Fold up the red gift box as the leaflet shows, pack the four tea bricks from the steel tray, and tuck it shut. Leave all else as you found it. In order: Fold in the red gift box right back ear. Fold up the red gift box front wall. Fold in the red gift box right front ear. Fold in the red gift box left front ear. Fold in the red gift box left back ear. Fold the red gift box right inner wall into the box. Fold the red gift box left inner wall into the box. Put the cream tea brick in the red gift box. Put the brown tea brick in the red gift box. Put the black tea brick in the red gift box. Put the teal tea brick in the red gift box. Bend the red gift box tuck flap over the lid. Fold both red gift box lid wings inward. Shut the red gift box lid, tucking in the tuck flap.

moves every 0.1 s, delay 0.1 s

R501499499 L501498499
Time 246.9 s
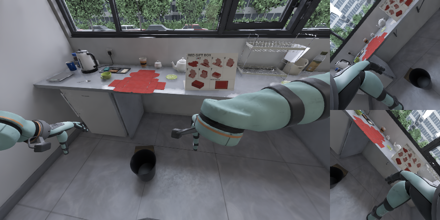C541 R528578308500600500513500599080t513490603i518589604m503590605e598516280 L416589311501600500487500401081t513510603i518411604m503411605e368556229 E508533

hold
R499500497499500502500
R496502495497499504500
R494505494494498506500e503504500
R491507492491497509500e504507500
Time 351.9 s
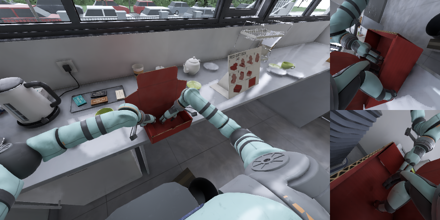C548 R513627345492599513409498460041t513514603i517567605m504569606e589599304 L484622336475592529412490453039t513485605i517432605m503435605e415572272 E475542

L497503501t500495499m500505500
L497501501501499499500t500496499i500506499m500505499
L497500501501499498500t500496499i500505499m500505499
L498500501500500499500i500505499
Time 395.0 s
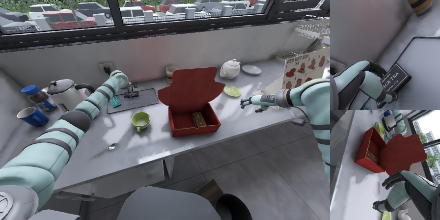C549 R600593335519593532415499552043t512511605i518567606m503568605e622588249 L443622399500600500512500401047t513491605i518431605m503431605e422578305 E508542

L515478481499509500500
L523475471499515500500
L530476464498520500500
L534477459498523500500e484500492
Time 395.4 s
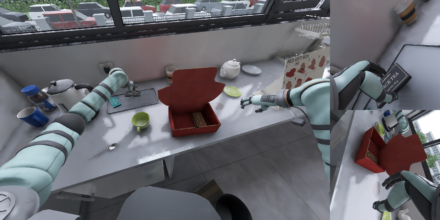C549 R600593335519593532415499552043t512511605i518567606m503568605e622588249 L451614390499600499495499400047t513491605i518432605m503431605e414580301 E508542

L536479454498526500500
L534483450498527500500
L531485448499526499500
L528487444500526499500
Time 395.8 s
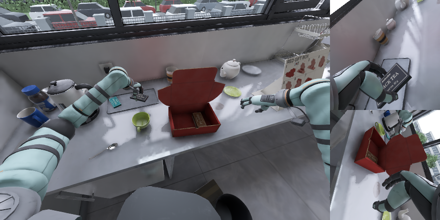C549 R600593335519593532415499552043t512511605i518567606m503568605e622588249 L466606369498600498458498409047t513491605i518432605m503431605e407580296 E508542

L526489443501525499500
L529491445501525499500
L535492450501526500500
L545492462501525500500
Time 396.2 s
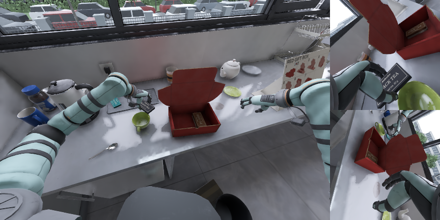C549 R600593335519593532415499552043t512511605i518567606m503568605e622588249 L479602346498600502427500432047t513491605i518432605m503431605e403581293 E508542

L555493476501524499500e535506519
L560496490500523499500e547506523
L561500500499521500500e554503523
L558508506498519500500
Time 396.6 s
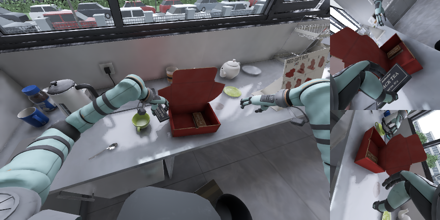C549 R600593335519593532415500552043t512511605i518567606m503568605e622589249 L503601338499600503408501461047t513491605i518431605m503431605e422583302 E508542

L554515510498517499500
L542524509499513499500
L529530507499509499500
L516532505500505499500
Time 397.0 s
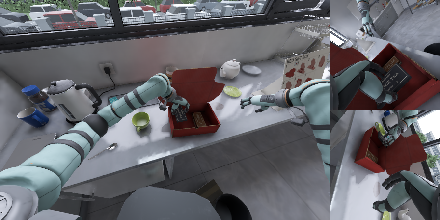C549 R600593335519593532415499552043t512511605i518567606m503568605e621589249 L524610342499600500401499484047t513491605i518431605m503431605e441585305 E508542

L508530502501503500500
L503525500
L500520500
L500515500500500499500
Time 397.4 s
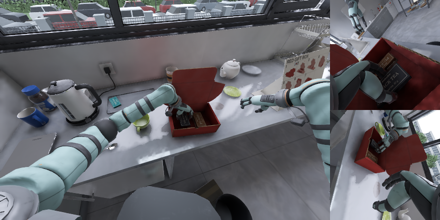C549 R600593335519593532415499552043t512511605i518567606m503568605e622588249 L528623343499600500401499488047t513491605i518431605m503431605e445590302 E508542

L499512499t500487498i499508499m500505499
L499506499t500496500i500503500m500502500
L499501499t500501500i500499500m500499500
Lt500501500i500498500m500498500
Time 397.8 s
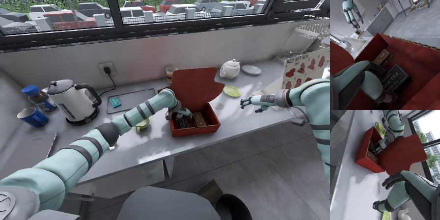C549 R600593335519593532415499552043t512511605i518567606m503568605e622588249 L528628343500600500401500488048t513492605i518431605m503431605e445592301 E508542

Lt500501500i500498500m500498500
Lt500502500i500497500m500497500
Lt500505500i500495500m500495500
Lt500504500
hold
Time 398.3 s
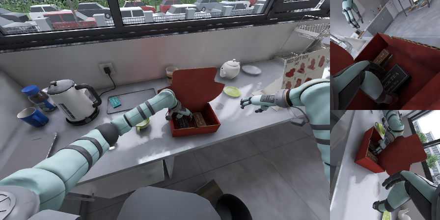C549 R600593335519593532415499552043t512511605i518567606m503568605e622589249 L528628343500600500401500488057t513496605i518427605m503426605e445592301 E508542

hold
hold
hold
L497484500t500502500i500497500m500497500
L495469500
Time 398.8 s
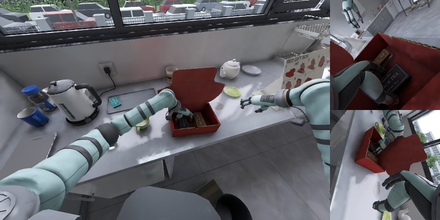C549 R600593335519593532415499552043t512511605i518567606m503568605e622589249 L528625343500600500401500488061t513497605i518424605m503424605e445591302 E508542

L491462499
L486461499
L473462499500500501500e480486507
L459465498501501501500
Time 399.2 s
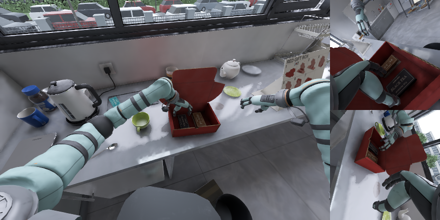C549 R600593335519593532415499552043t512511605i518567606m503568605e621588249 L521609343500600500401500488065t513499605i518422605m503422605e438584306 E508542

L448476496501501501500
L440487494502500501500
L437496495504499501500
L437501499506497501500e453504475
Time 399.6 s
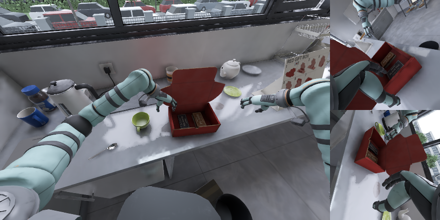C549 R600593335519593532415499552043t512511605i518567606m503568605e622588249 L496602342499600505401499487065t513499605i518422605m503422605e416582301 E508542

L439504507508495501500e459507472
L441506515511494500500e464508471
L443508522513492500500e471509471
L446509527514489501500e479510474
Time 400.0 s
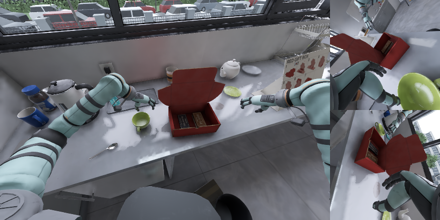C549 R600593335519593532415499552043t512511605i518567606m503568605e622588249 L471605349498598521402503478065t513499605i518422605m503422605e400585288 E508542

L448509530513487503500e486510479
L449510532512485504500
L451511533511483505500
L451512533509482506500
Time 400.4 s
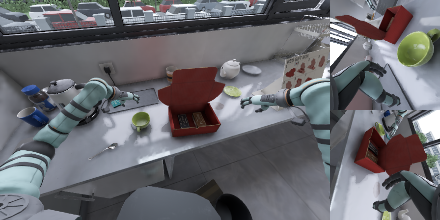C549 R600593335519593532415499552043t512511605i518567606m503568605e622588249 L448609364487592537409504458065t513499605i518422605m503422605e395588280 E508542

L453512531507483507500
L458513528506484506500
L465512522504488505500
L472510515502493504500
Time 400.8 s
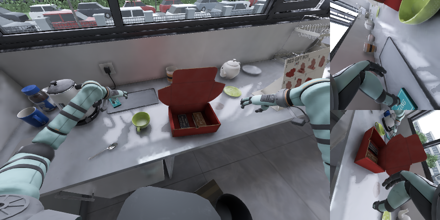C549 R600593335519593532415499552043t512511605i518567606m503568605e622588249 L429615376471588539421501439065t513499605i518422605m503422605e396589280 E508542

L483507508501496502500
L493504503
hold
hold
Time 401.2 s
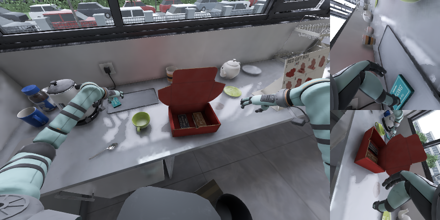C549 R600593335519593532415499552043t512511605i518567606m503568605e622588249 L424617378468587538423500436065t513499605i518422605m503422605e396589280 E508542

hold
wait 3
L501498500
hold
L500499499
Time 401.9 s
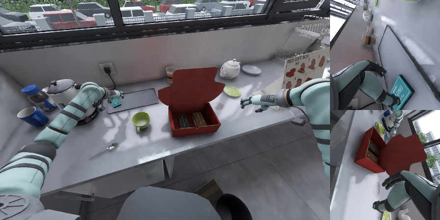C549 R600593335519593532415499552043t512511605i518567606m503568605e622588249 L424617379468587538423500436065t513499605i518422605m503422605e396589280 E508542

hold
L499500499
L496506501500499500500e506506500
L494514502e507508500
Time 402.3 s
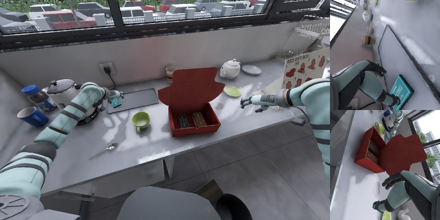C549 R600593335519593532415499552043t512511605i518567606m503568605e622588249 L424619379468587538423500436065t513499605i518422605m503422605e397591280 E508542

L495516502500499500500
L497514501
L499511500
L499509499
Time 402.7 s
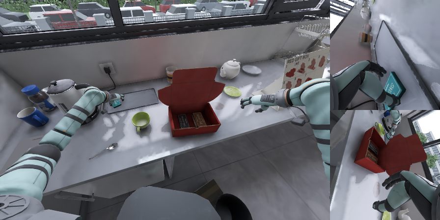C549 R600593335519593532415500552043t512511605i518567606m503568605e622588249 L422626380468587538424500435065t513499605i518422605m503422605e399593280 E508542

L500505499
hold
hold
Lt500498500i501503500m500503500
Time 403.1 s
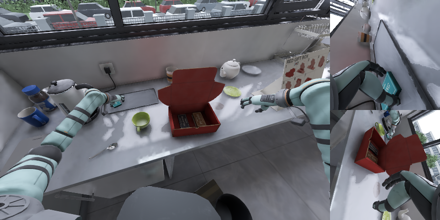C549 R600593335519593532415499552043t512511605i518567606m503568605e622588250 L422627380468587538424500435065t513499605i517422605m503422605e399593280 E508542

Lt500492500i501508500m500509500
Lt500488500i501512500m500512500
Lt500489500i501513500m500511500
Lt500497500i501505500m500501500
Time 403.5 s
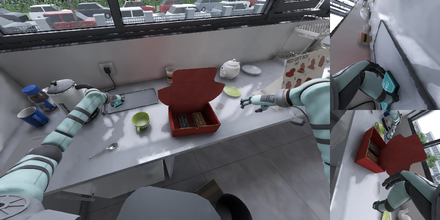C549 R600593335519593532415499552043t512511605i518567606m503568605e622588249 L422627380468587539424501435050t513491605i517428605m503431605e399593280 E508542

Lt500491499i501505500m500502499
Lt500484498i501508500m500504499
Lt500483498i501509500m500506499
L499500499t501483497i501513499m500509498
L500495498m501510499
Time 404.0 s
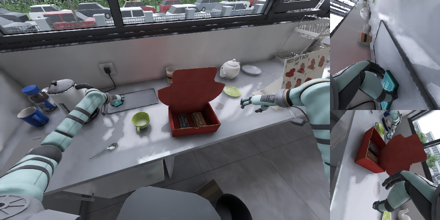C549 R600593335519593532415499552043t512511605i518567606m503568605e622588249 L422627380468587538424501435047t513489604i517429605m503430605e399593280 E508542

L502490497
L505486496t501483498m501507500
L506485495
L504489496
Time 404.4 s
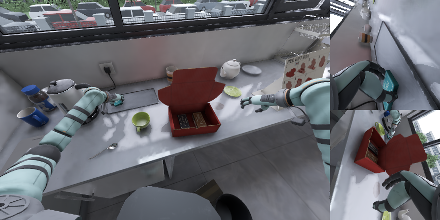C549 R600593335519593532415500552043t512511605i518567606m503568605e622588249 L424623379468587538424500435045t513489604i518430605m504433605e398592279 E508542

L502495498
hold
hold
L507494497t501480496i499514498
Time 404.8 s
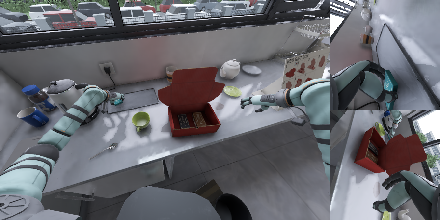C549 R600593335519593532415500552043t512511605i518567606m503568605e622588249 L424622379468587538424500435045t513489605i518430605m504433605e398592280 E508542

L515489494501501500500t501478496i499515498m500507498
L520486492501502500500
L522484490500502500500t502478496
L523483490500503500500
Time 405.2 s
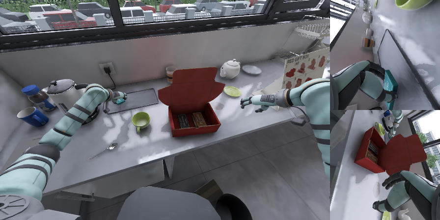C549 R600593335519593532415499552043t512511605i518567606m503568605e622588249 L433616376468586539422500437045t513489605i518430605m503433605e398592280 E508542

L522485491500503500500i499515498
L514491494
hold
hold
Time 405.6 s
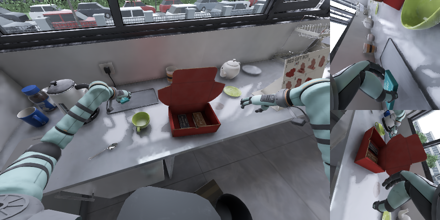C549 R600593335519593532415499552043t512511605i518567606m503568605e622588249 L439613373469586540421500439045t514489605i518430605m503433605e399591281 E508542

L499498499
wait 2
L510492492500501500500
L521486485
L527483481499502500500e506501504
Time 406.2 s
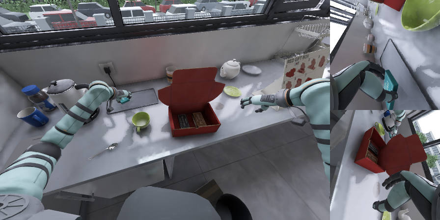C549 R600593335519593532415500552043t512511605i518567606m503568605e622588249 L442611371470587540420500440045t514489605i518430605m503433605e399591282 E508542

L529483478498503500500
L533482473498505500500
L536482468497506500500
L539482463495508499500
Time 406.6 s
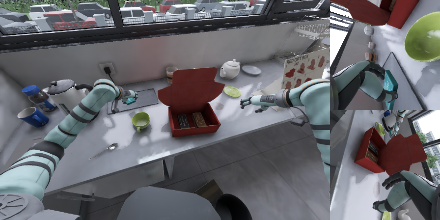C549 R600593335519593532415499552043t512511605i518567606m503568605e622589249 L456604361472587539417498444045t514489605i518430605m503433605e401591284 E508542

L540483460495509499500
L541484458494509499500
L541486458494509499500e515495517
L542488459496511499500e520498517
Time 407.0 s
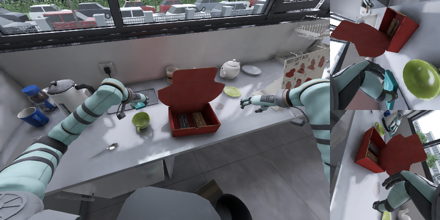C549 R600593335519593532415500552043t512511605i518567606m503568605e622589249 L474597343477590536411495456045t514489605i518430605m503433605e405588290 E508542

L545488463498514498500e524499516
L550490471501515497500e532502516
L554494481504515497500e539507516
L556501494505512498500e545510513
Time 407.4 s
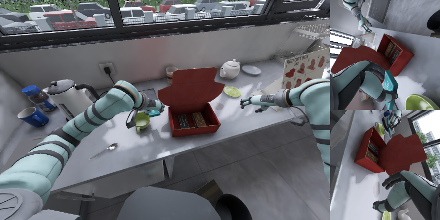C549 R600593335519593532415500552043t512511605i518567606m503568605e622589249 L495594330487591540403497475045t514489605i518430605m503433605e419589298 E508542

L557507505504509499500e548511508
L552516510504507499500e543512502
L544524512505505499500
L533528511504503499500
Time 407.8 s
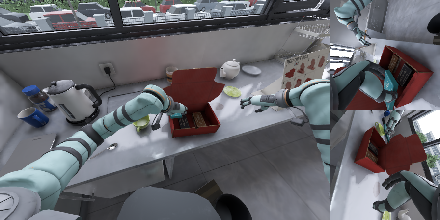C549 R600594335519593532415499552043t512511605i518567606m503568605e621589249 L519599332493588546401499487045t514489605i518430605m503433605e437594299 E508542

L521530508503502499500
L512531505
L506530503
L503526501
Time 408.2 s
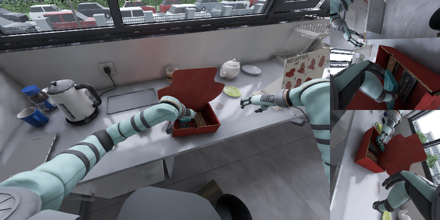C549 R600593335519593532415499552043t512511605i518567606m503568605e622588249 L528612336495587549401500489045t514489605i518430605m503433605e441599296 E508542

L500520500
L499514500
L499511499
L499508499
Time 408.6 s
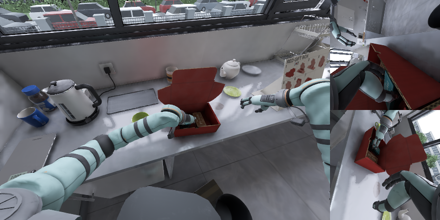C549 R600593335519593532415499552043t512511605i518567606m503568605e622588249 L529621336495587550401500489045t514489605i518430605m503433605e441602293 E508542

L499507499t500483498i499511499m501506499
Lt500494500i499504500m501502500
Lt500501500i500499500m500499500
L498501500t500501500i500499500m500498501
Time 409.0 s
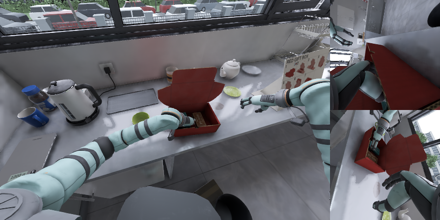C549 R600593335519593532415499552043t512511605i518567606m503568605e622589249 L529624336495586550401501489046t514490605i518430605m503433605e440602293 E508542

Lt500501500i500498500m500497501
Lt500502500i500498500m500496501
L499500500500500501500t500506500i500494500m501492501
Lt499506500m501490501
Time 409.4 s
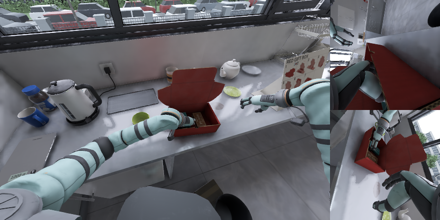C549 R600593335519593532415499552043t512511605i518567606m503568605e622589249 L529624336495586550401501489050t514492605i518427605m503431605e440602293 E508542

Lt499504500i500497500m501491500
Li500501500m500497500
Lm500501500
Li500501500
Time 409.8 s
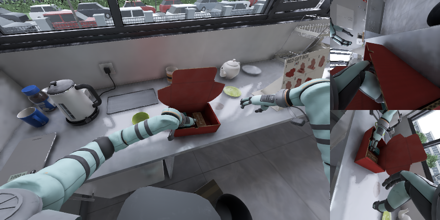C549 R600593335519593532415499552043t512511605i518567606m503568605e622588249 L529624336495586550401500489062t513497605i518424605m503422605e440602292 E508542

hold
hold
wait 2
L498498499
hold
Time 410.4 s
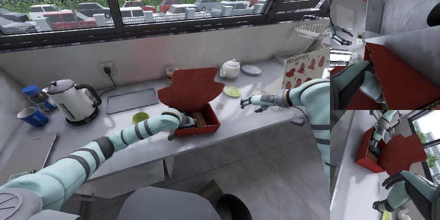C549 R600593335519593532415499552043t512511605i518567606m503568605e622588249 L529624336495586550401500489060t513497605i518424605m503424606e440602292 E508542

hold
hold
R498496500501499500500 L499488499
R498494501501498500500 L499476500500501500500t500499500i500503500m500503500
R497492502502495500500 L500469501501505500500t500493500i500508500m500508500
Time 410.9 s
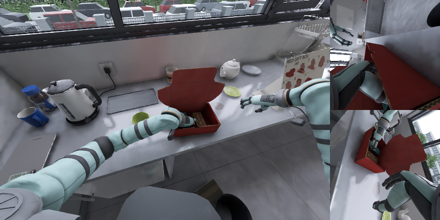C549 R600593335519592533414499552043t512511605i518567606m503568605e622588250 L529621336495586550401500490060t513497605i518424605m503424606e441600294 E508542

R496490504503492501500 L502465502501510501500t500490500i500512500m500512500
R495489509506487501500 L504463504502517502500t500490500i500512500m500512500
R493488513509482501500 L506461506502522503500t500490500i500505500m500505500e503470521
R492488514509480501500 L507461507502524504500t500497500i500504500m500505500e507468521
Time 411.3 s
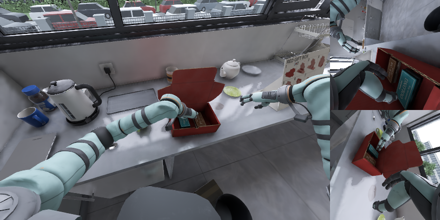C549 R598589339512590542407495537043t512511605i518567606m503568605e620587254 L531606338503585552400498510039t513488605i518436605m504436606e441589303 E508542

R493489513510480501500 L507460508503524505500t500497500e510465520
R493489513510480501500 L508456507504524507500t500500499i500501500m500501500e514461520
R493488513510480501500 L509451506504523508500t500493499i500505499m500503499
R493489516511479501500 L509448506504522509500t500498500i500501500m500500499
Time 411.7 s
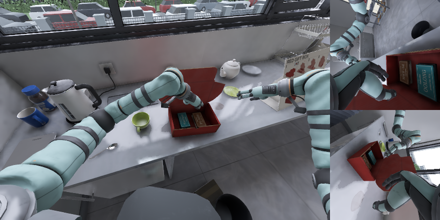C549 R595584346494583556401490505043t512511605i518567606m503568605e616585262 L535587342514583553411487544033t513484605i518439605m504439606e447572311 E508542

R494489518511479501500 L508445506504522509500t500495499i500503499m500502499
R493490519511479501500 L504447506503522509500t500501500i500499500m500499500
R492491518511479500500 L500451507502522508500i500499500
R490491513512479500500 L494459509501521507500
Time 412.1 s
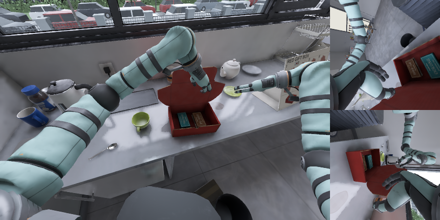C549 R591580354472572563405490470043t512511605i518567606m503568605e610578274 L538564345521583552434473570028t513481604i518441605m504440605e457549314 E508542

R490491507513479500500 L487469511501519506500
R489492502513479499500 L482478513501518505500
R488493499513480499500 L478486515501517504500
R489495499511483499500 L477495517501515503500
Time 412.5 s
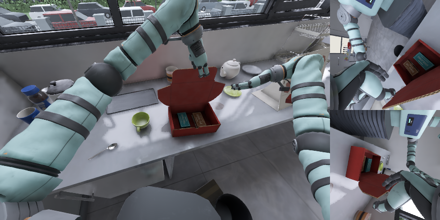C549 R587577358451559564420499440043t512511605i518567606m503568605e606571280 L533552351529585545461468586030t513482604i518440605m504439605e462537313 E508542

R490496500509486499500 L479502517501512502500
R493497499506491499500 L486503510500506502500
R496498499 L493500503500502501500
hold
